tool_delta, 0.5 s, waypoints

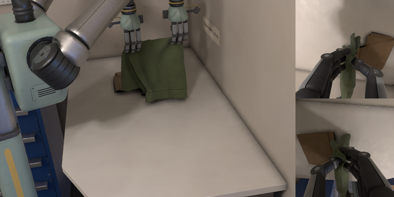R 81 541 1497, -1 100 2, 28 2 -96, 3, tips 0 -15 143, 23 -3 143, 0 6 147, -23 -3 145. L -104 544 1442, -1 100 -3, -27 3 96, 6, tips 0 23 143, 23 5 144, 0 -1 147, -23 4 144. Base. Camera 815, -4 47 88, 100 8 0

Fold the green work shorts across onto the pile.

R498502498500500500497t500519491i500496498m500487494r500491495 L503498499500500500494t500482493i500506496m500513494r500507496 B500500500
